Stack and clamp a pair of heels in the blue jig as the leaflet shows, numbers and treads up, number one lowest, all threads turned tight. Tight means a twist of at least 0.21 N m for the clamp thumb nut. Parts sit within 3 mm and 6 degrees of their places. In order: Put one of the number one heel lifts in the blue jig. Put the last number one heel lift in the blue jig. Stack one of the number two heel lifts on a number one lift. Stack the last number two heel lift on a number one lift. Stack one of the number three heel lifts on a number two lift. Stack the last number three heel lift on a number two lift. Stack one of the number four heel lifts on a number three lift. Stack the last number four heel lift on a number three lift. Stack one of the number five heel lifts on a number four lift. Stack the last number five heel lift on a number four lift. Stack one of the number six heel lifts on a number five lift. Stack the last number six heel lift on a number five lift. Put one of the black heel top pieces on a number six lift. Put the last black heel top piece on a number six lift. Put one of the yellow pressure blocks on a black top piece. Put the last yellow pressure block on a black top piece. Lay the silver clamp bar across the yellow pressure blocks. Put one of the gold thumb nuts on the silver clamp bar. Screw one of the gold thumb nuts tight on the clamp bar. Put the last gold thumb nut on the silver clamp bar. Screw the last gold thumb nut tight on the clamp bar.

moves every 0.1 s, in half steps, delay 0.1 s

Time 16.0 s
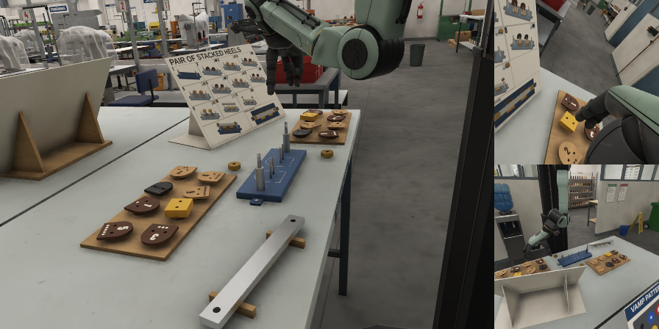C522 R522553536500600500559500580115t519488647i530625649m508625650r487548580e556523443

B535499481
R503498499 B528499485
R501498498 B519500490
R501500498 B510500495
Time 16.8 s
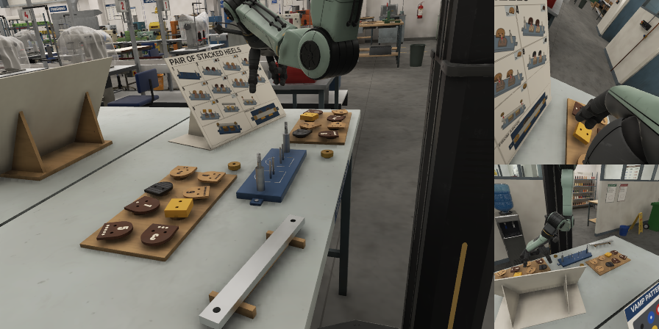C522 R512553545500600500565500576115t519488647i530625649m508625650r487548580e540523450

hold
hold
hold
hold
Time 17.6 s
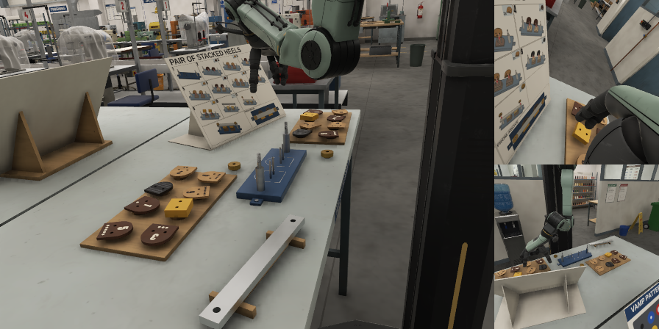C522 R512553545500600500565500576115t519488647i530625649m508625650r487548580e540523450

hold
hold
hold
hold
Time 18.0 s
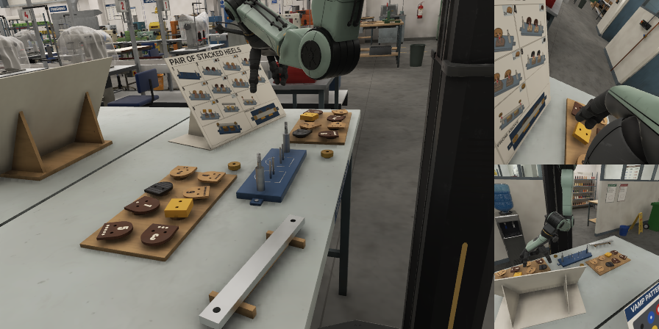C522 R512553545500600500565500576115t519488647i530625649m508625650r487548580e540523450

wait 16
R512502512500514500500t500507501i500494501m500497500
R529506528500530500500t500511501i500491501m500493500
R551518548500544500500t500513501i500489500m500491500
R572530566500554500500t500512500i500490500m500490500
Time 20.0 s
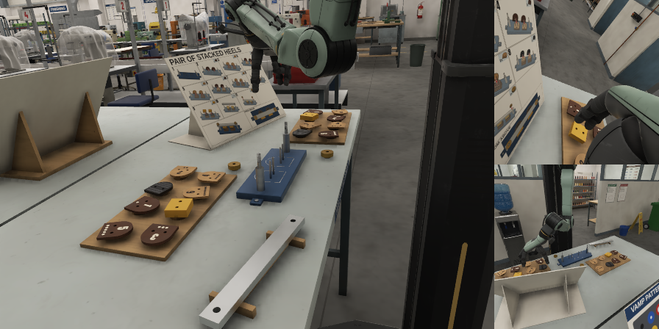C522 R515554548500600500573500569107t520494648i530619650m508622650r487548580e538522454

R584534573500556500500t500505500i500490500m500489500
R591532572501554498500t500505500i500495500m500490500
R593524573501552498500i500496500m500495500
R591518572501550498500t500504500i501500500m501500500
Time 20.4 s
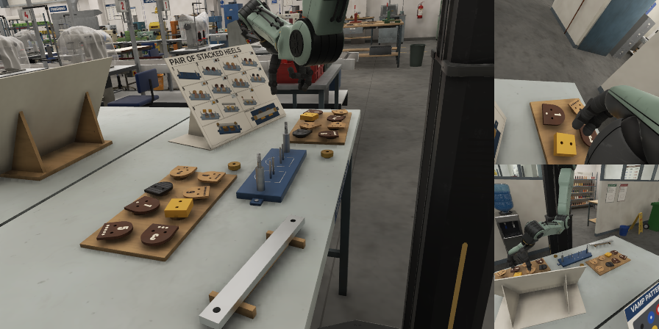C522 R533561563499600500594501533084t520504649i530607650m508608650r487548580e536518470

R580518567501546498500t500509500i500497500m500498500r500500498
R563522556501538498500t500501500i500499500m500499500r499500500
R541526537503528499500t500498500m500498500
R520528519503518499500r500500501
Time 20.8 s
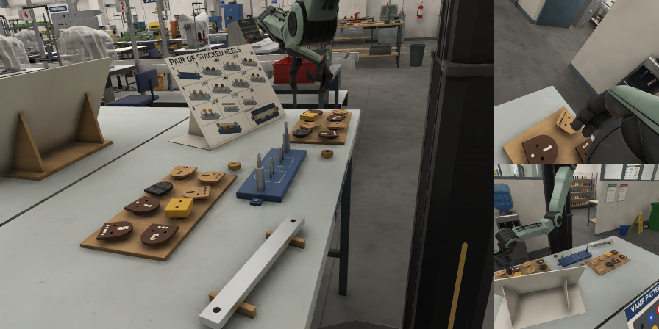C522 R550566577500600499600500499075t520511649i531605650m508606650r487548579e538508490

R507518505
R500506500500502500500
hold
hold
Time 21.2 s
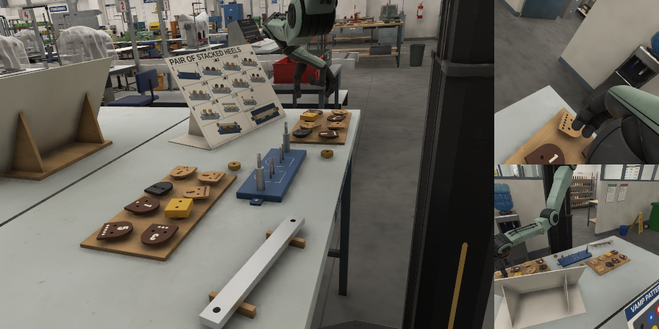C522 R553570580500600500600500490079t520507649i530605650m508606650r487548580e538505495

hold
hold
R501522503500496500500
R501544503500492500500
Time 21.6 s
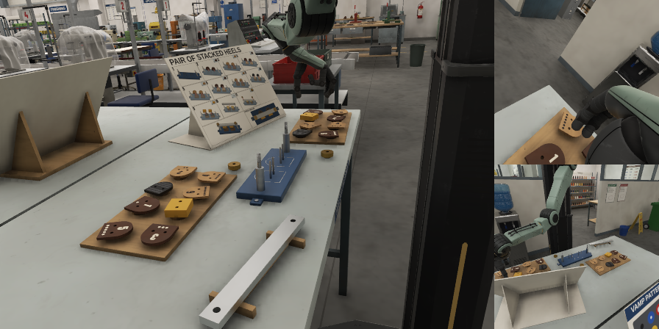C522 R553570580500600500600500490079t520507649i530605650m508606650r487548580e538505495

R501552503500494500500
R501548503502496501500
R501538503
R501530498
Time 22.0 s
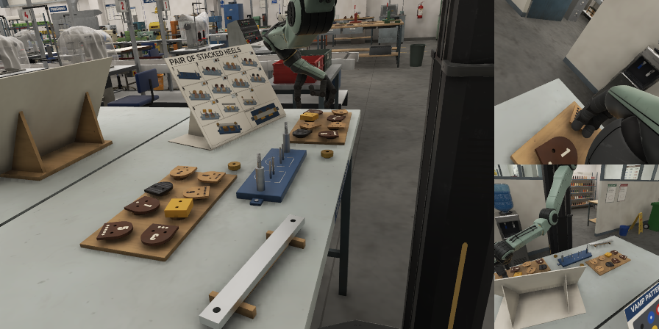C522 R553581581500600500600500495079t520507649i530605650m508606650r487548580e538504496

R501520498
R500516500t500502500i500499500m500498500
R499508502t500505500i500495500m500495500
R500504500t500509500i500492500m500492500
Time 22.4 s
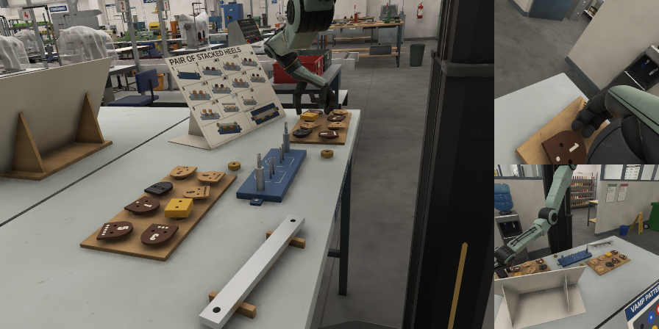C522 R553586581500600500600500495079t520507649i530605650m508605650r487548580e538502497

R500500500500498500500t500511500i500490500m500490500
Rt500502500i500499500m500499500
Rt500507500i500497500m500497500r500500498
Rt500512499i500495500m500495499r500500496
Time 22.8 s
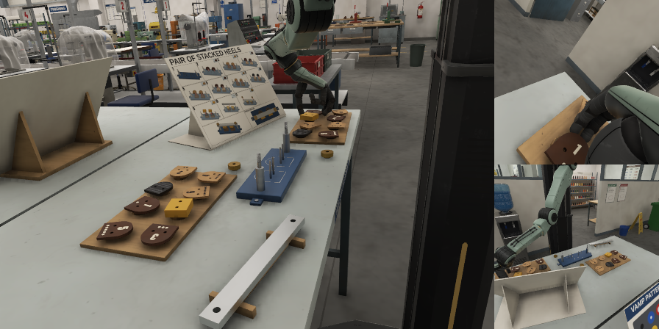C522 R553587581500600500600500496061t520516649i530596650m508597650r487548580e538502497

Rt501515498i500492499m500492498
R498498499t501515498i499491499m500491498r500500496
R497484497500494500500i499491499m500490498r500500497
R494466493500486500500t501515498r500500497
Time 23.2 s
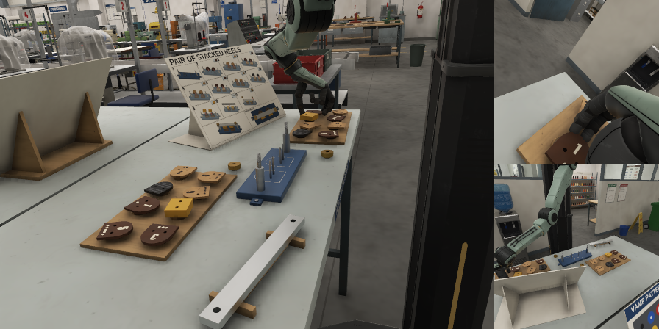C522 R553586581500600500600500496057t520519649i531595650m508596649r487548575e538504496

R487460486500478500500r500501497
R479458478500472500500r500501497
R477458473500470500500
R470460468500464500500r500501497
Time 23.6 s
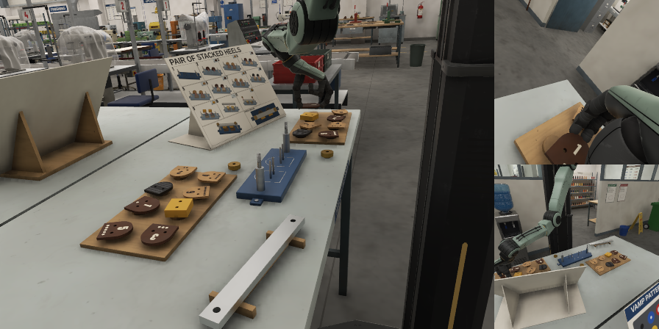C522 R550578578500600500599500511057t520519649i531594650m508595649r487549571e538510487

R463460460500458500500
R459458454501454498500
R457454449500450500500m499492499r500502499
R454452445498446499500
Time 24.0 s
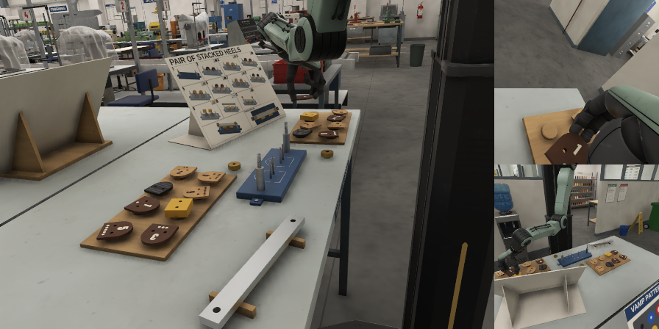C522 R543569570500600501591500541057t520519649i531594650m508595649r487550569e540518470

R451452442498444499500
R452450440500442500500
R452446440499442502500
R452442440497442501500
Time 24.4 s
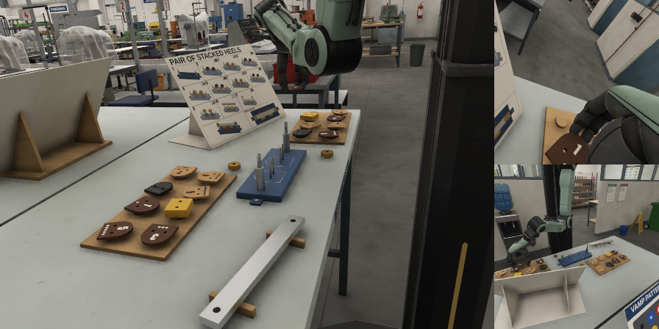C522 R532557557501600501566499575057t520519649i531594650m508595650r487552568e543523453

R450440439497442501500
R452440440499442502500
R456442446499446502500
R461450455498452499500
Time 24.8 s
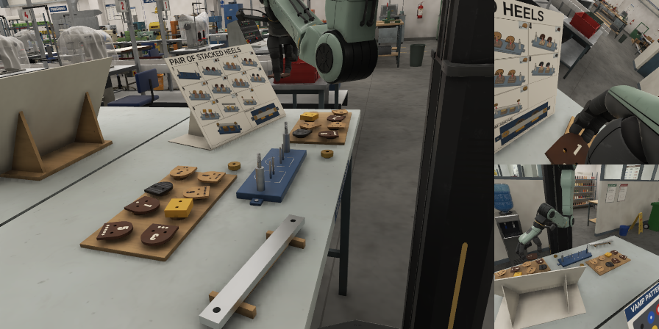C522 R521544544500600501527499596057t520519649i531594650m508595650r487552568e547524442

R472466468497460501500
R484480482497470501500
R494490493499484502500
hold
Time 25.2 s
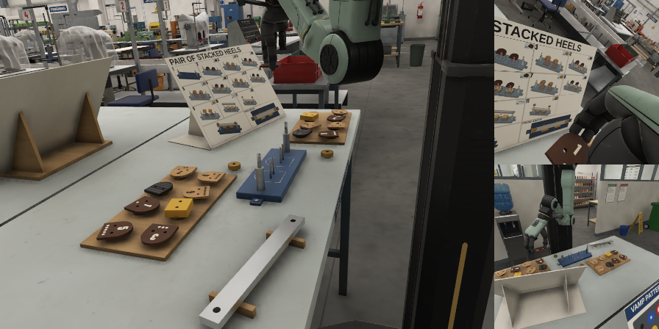C522 R515536536501600500497500600057t520519649i531594650m508595650r487552568e548525439

hold
hold
B497500497
B491500487
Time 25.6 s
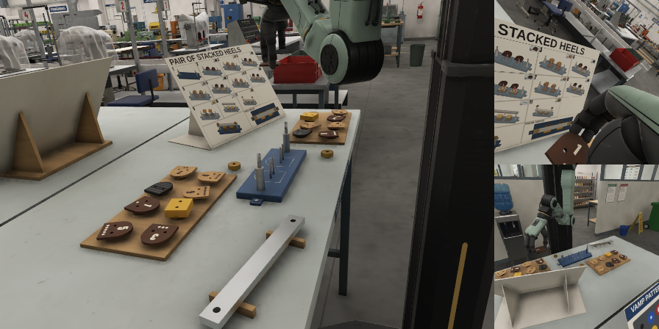C522 R515535536500600500495500600057t520519649i531594650m508595650r487552568e548525439

B482500474
B473501463
B466501453
R507498499 B461502447
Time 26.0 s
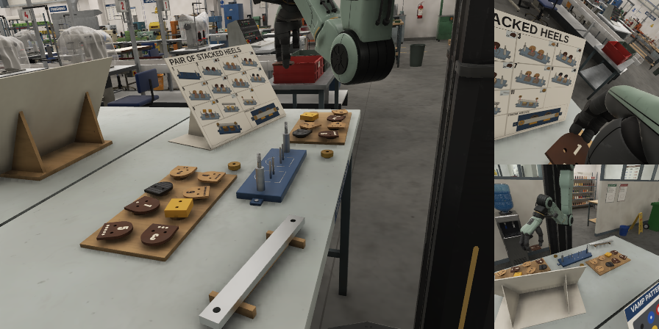C522 R529536538500600500502500600057t520519649i531594650m508595650r487552568e556525438

B459502443
B458502443
B460502445
B463502450
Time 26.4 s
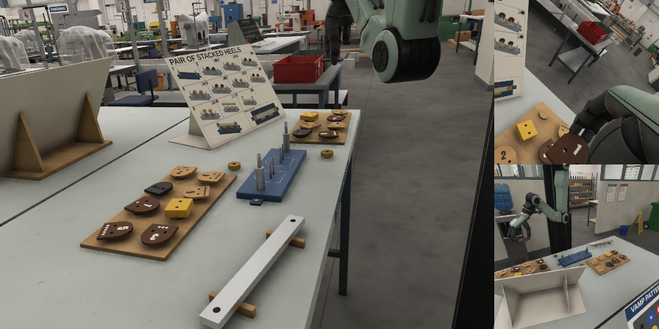C522 R566536535500600500519500598057t520519649i531594650m508595650r487552568e574525433

B469501458
B476501469
B485501479
hold
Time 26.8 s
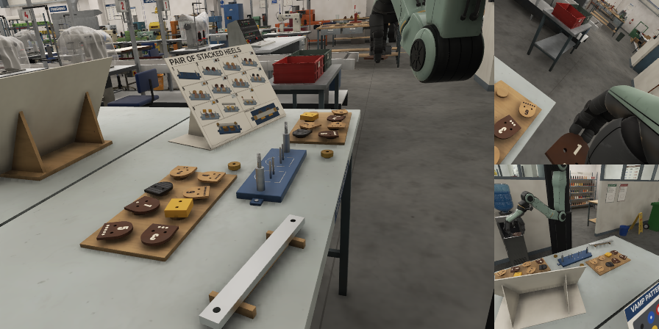C522 R593535529499600501532500595057t520519649i531594650m508595650r487552568e588525426

R492502503 B500500504
B500500514
B500500523
B500500532
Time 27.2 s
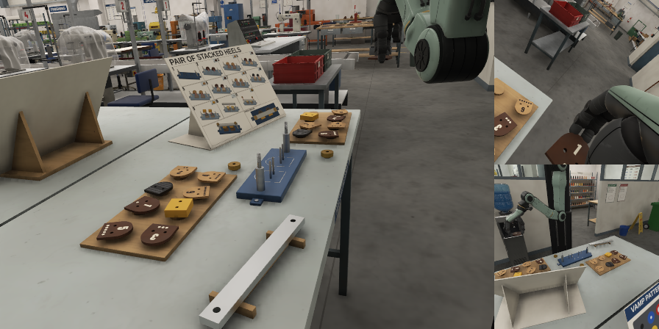C522 R593536528500600500532500595057t519519649i531594650m508595650r487552568e589525425

B500500540
B500500548
R496500500 B500500553
B500500558
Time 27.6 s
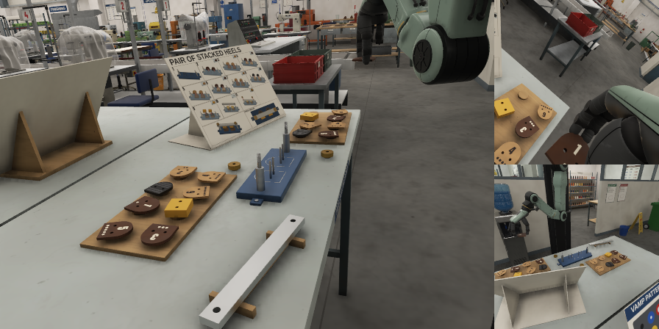C522 R579536526500600500520500598057t519519649i531594650m508595650r487552568e587525423

B500500561
B500500563
B500500564
B500500562
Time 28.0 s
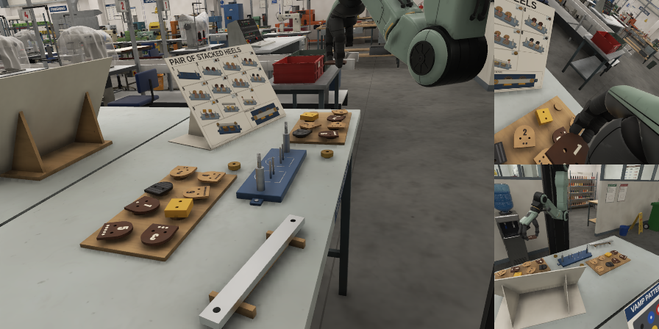C522 R557536519500600500502500600057t519519649i531594650m508595650r487552568e584525420

B500500560
B500500556
B500500551
Rm501492498r500500499 B500500545
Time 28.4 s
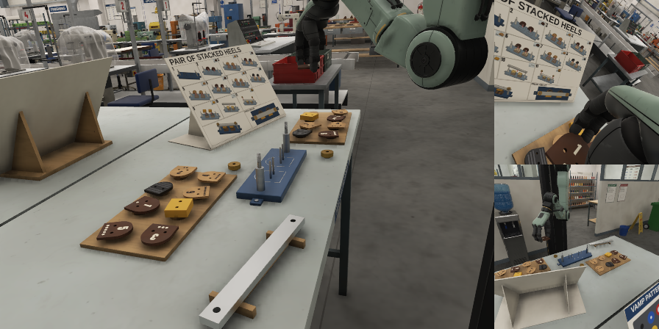C522 R537536508500600500483500599057t519519649i531594650m508595650r487552568e582525416

B500500537
R501500503 B500500529
B500500520
B500500510
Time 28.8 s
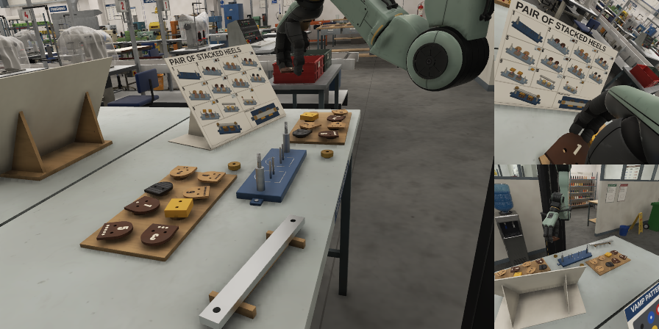C522 R525536500500600500472500596057t519519649i531594650m509595650r487552567e581525413

hold
hold
R498502495500488500500 B500500500
R495508487500474500500
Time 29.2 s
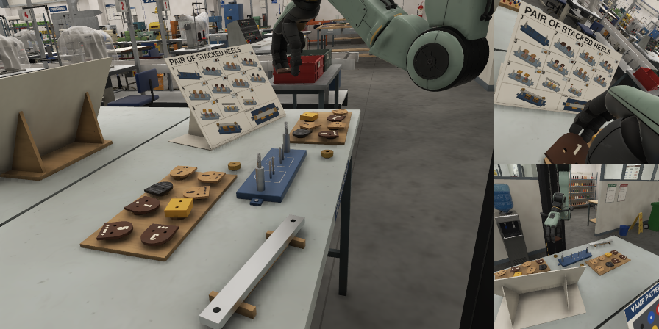C522 R524536498500600500470500595057t519519649i531594650m509595650r487552567e581525413

R488526473500460500500
R483546460500448500500
R479558452500442500500
R477562448499440502500
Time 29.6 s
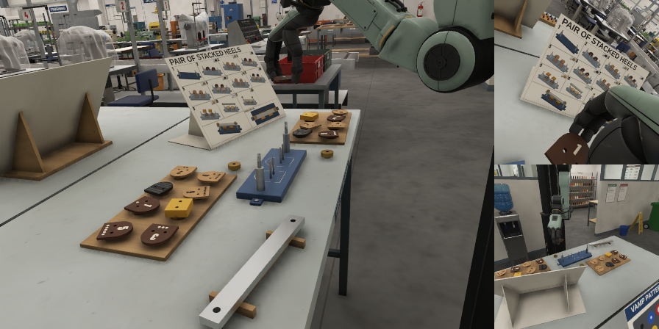C522 R521541493500600500443500582057t519519649i531594650m509595650r487552567e584525408

R477562447499438502500
R481558448499438502500
R484554452499438502500
R489552456499440502500
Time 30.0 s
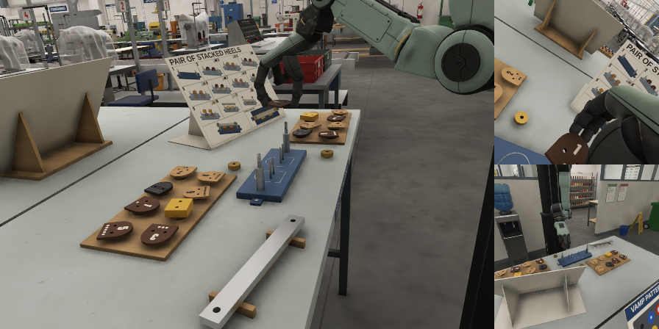C522 R516555481500600500412500547057t519519649i531594650m509595650r487552567e588524402

R492554464499446502500
R494554473499456502500
R496548483498470499500
R499538493498482499500
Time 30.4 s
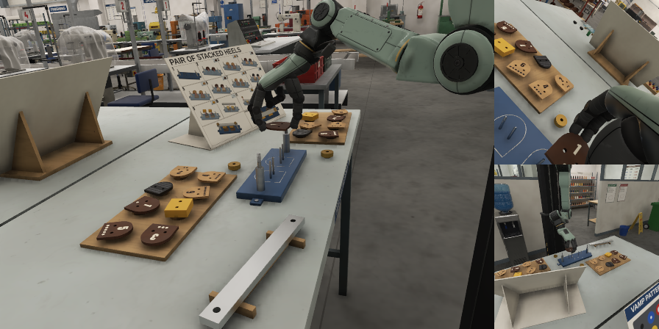C522 R514567473499600500400499508057t519519649i531594650m509595650r487552567e588524403

R500520496
R501506498500498500500
hold
hold
